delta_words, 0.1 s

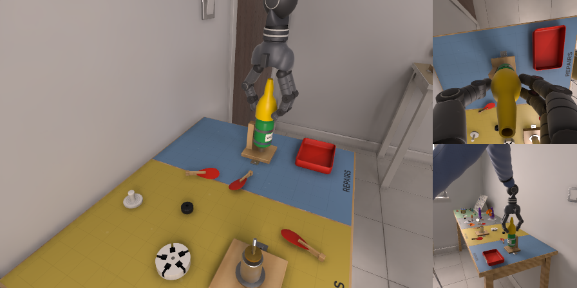R 143 280 637, 0 100 0, 79 0 -61, 50, tips 0 -36 176, 15 36 178, -15 36 178. Base. Camera 436, 0 54 84, 100 -1 0

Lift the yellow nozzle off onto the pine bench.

R up 1 near 1 ccw 26 close 15t500528490i500477494m500478494 B500500500
